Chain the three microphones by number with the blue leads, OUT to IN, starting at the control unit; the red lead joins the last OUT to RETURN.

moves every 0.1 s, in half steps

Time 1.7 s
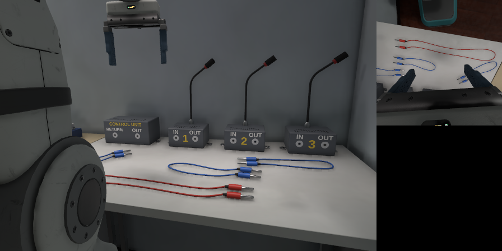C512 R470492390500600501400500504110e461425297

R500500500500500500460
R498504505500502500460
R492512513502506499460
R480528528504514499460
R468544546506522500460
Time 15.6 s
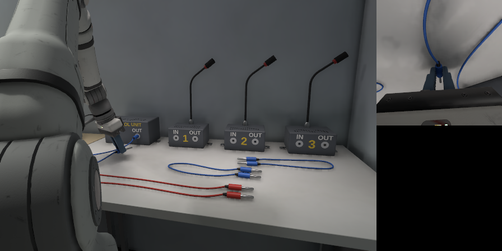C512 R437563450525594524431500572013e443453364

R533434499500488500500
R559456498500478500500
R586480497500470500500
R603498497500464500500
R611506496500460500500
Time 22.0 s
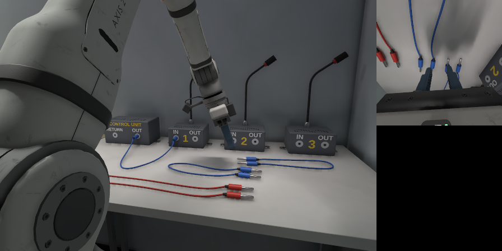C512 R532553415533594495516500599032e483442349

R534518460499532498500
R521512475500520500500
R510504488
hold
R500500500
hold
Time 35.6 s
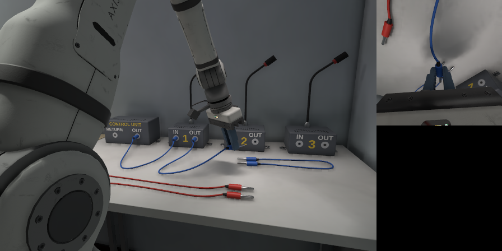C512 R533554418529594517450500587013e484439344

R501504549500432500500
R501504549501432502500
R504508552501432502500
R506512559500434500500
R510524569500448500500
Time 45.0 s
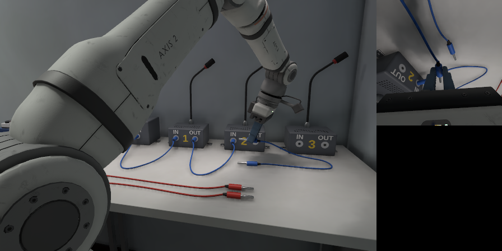C512 R550553430472594519443500418013e511460355

R503502497499566498500
R505502496499566498500
R505504496500564500500
R505504496500564500500
R505502496499564498500
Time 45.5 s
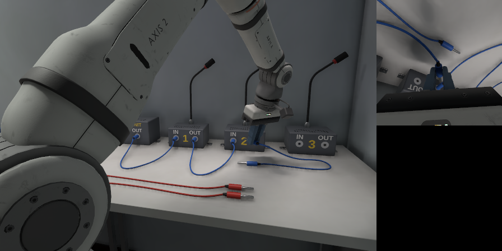C512 R551554429487594532407500463013e506452350

R504502494499564498500
R508506497500564500500
R510510503500564500500
R513518519500556500500
R516528539500542500500
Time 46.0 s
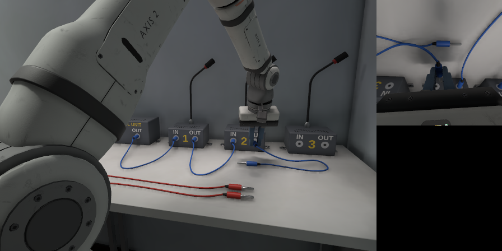C512 R553556430506594534401500517013e502450349

R517530547500524500500
R512524540500512500500
R506512523
R503504509
hold
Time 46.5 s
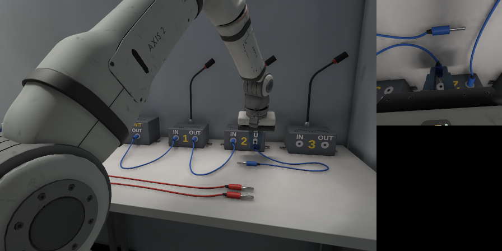C512 R556562438509594533404500528013e504456356

hold
hold
R503500509
R507500521
R508500529
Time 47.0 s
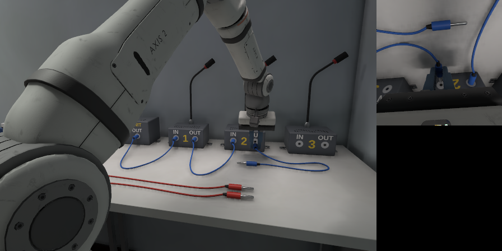C512 R557562441509594533404500528013e505457357

R509500531
R509500531
R512500532
R510500533
R510500535
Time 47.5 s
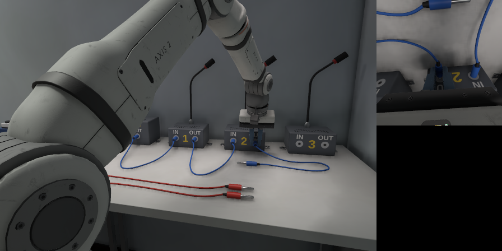C512 R559561448509594532404499528013e506463361

R510500535
R510500535
R509500524
R507500521
R507500521505500496500
hold
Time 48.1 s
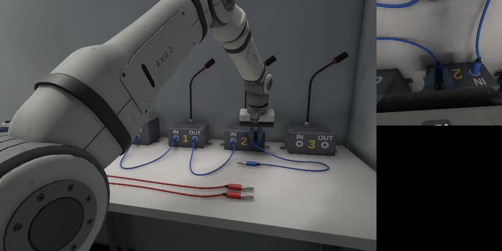C512 R560561450508595531404499528013e507466364

hold
R505500515
R503500509
R502500506
R500500500
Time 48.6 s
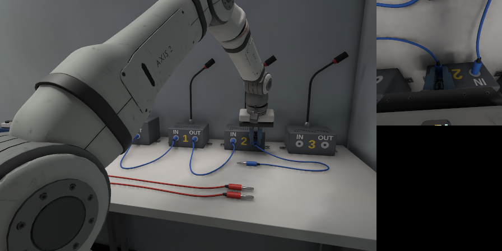C512 R560561450509594532404500528013e507465363

hold
hold
R500500500502500499518
hold
hold
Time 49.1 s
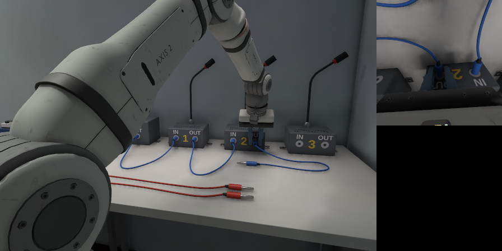C512 R560562450510594533404500528026e507464363

hold
hold
hold
R500488494
R497474486
R493452475500496500500
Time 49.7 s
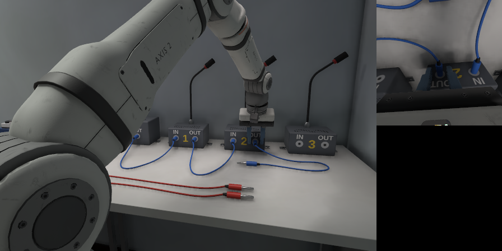C512 R559559449510594533404500528031e506462361

R490442467500490500500
R489450464500476500500
R490472465499460503500
R490492467499444503500
R491504469501436502500
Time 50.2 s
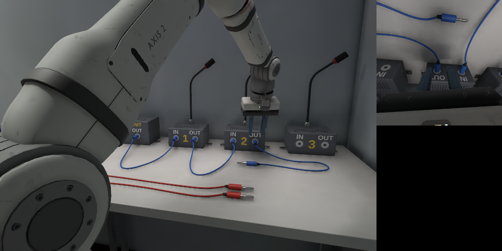C512 R557550441500594534400500502031e505455354

R491506469500434500500
R490508467500434500500
R490508467500434500500
R492508465500432500500
R492508467500432500500
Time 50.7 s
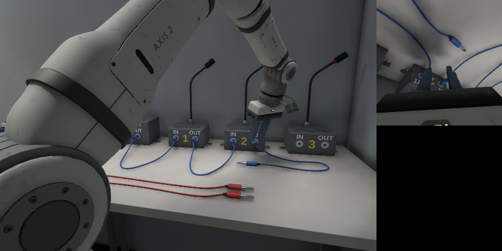C512 R554552432482594529416500446031e510457352

R494508466501434502500
R493508464501434502500
R493508464500434500500
R494506466500436500500
R495506470500442500500
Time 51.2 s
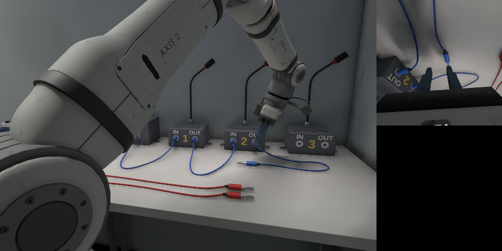C512 R553554423469594514460500408031e514460353

R498506475500456500500
R496504484500472500500
R499500492
R499500498500496500500
R500498500
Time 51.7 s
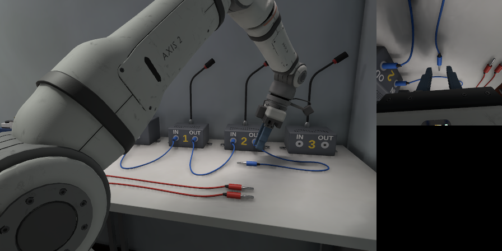C512 R552555420466594507482500402031e514461354

hold
hold
hold
R496510499500504500500
R490522502500508500500
R482538502500512500500
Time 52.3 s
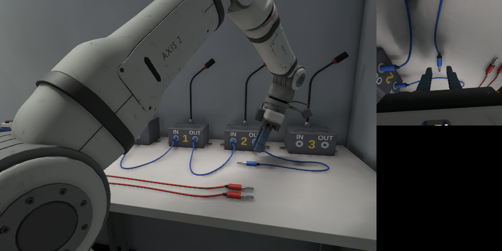C512 R551558420467594508478500402031e514461354

R478550504500512500500
R480554503500510500500
R486550503
R492536501500502500500
R496524499
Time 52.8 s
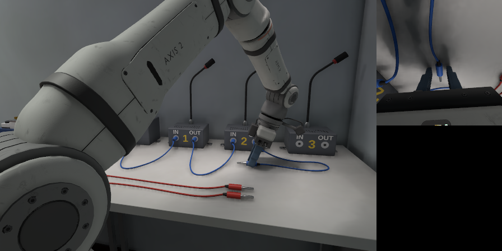C512 R547569421467594510472500404031e514464356

hold
hold
R500504500
hold
R500504500498500501469
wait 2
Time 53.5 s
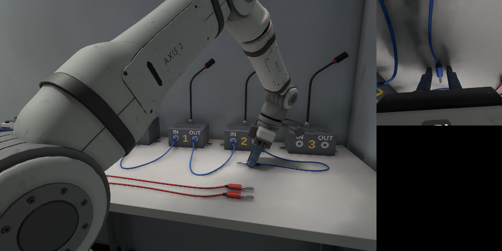C512 R547570421467594510472500404030e515464357

hold
hold
hold
R499502496
R499492496
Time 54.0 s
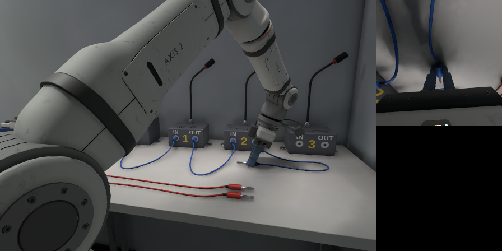C512 R547570421467594510472500404013e515464357

R501476497
R502448499500502500500
R506428500500506500500
R515428499500518500500
R527442499500530500500
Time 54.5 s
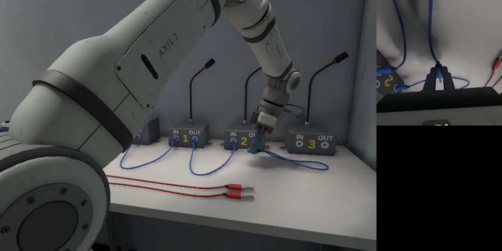C512 R548557421468594511467500406013e512459353

R542466498500546500500
R552486498500558500500
R558502496500564500500
R558504496499564498500
R557504494499564498500
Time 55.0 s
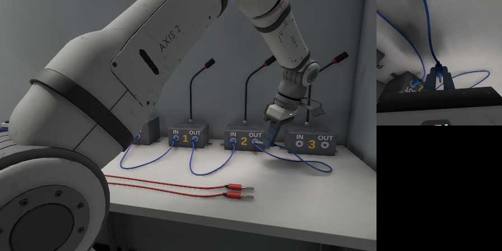C512 R561553420476594525426499432013e515457348

R557502494499564498500
R559504494500564500500
R560504495499564498500
R561504493499564498500
R559504494499564498500
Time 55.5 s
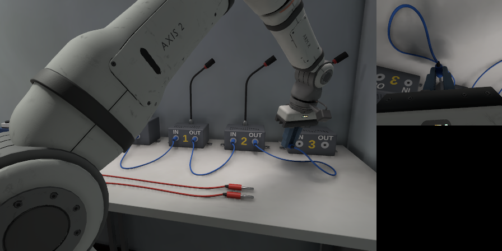C512 R577554418494594533401500483013e517457345

R559508500500562500500
R559514511500556500500
R553524530499542498500
R542530545499528498500
R524528544500516500500
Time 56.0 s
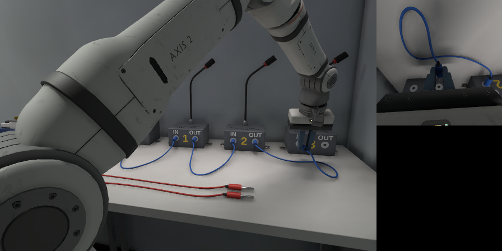C512 R590559423509594533403500525013e522464349

R513518531
R505506513
R501502504
hold
hold
